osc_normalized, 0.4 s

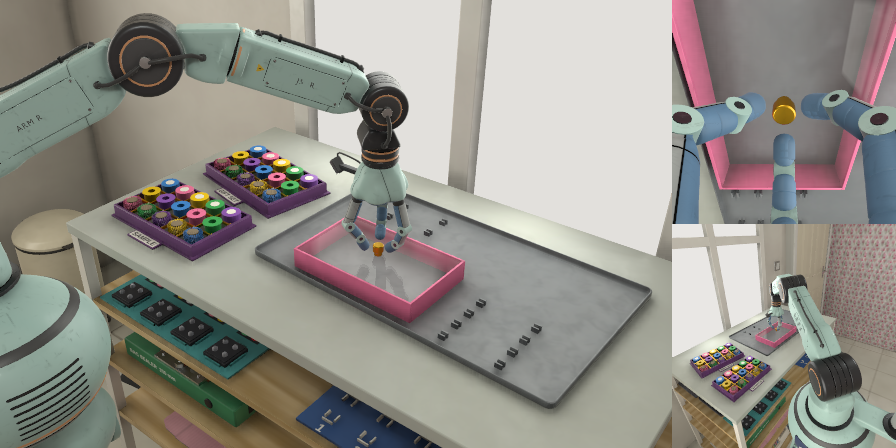R -448 -524 72, 1 -1 -100, -50 -87 0, 31, tips 0 -24 146, 20 12 146, -20 12 146. Base. Camera -1076 319 737, 56 -65 -52, -77 -64 -2

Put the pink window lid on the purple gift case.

[0.000, -0.001, -0.061, 0.000, 0.000, 0.000, 0.56, 0.000, -0.008, 0.002, 0.013, 0.005, 0.005, -0.010, 0.008, 0.006, 0.000, 0.000, 0.000]
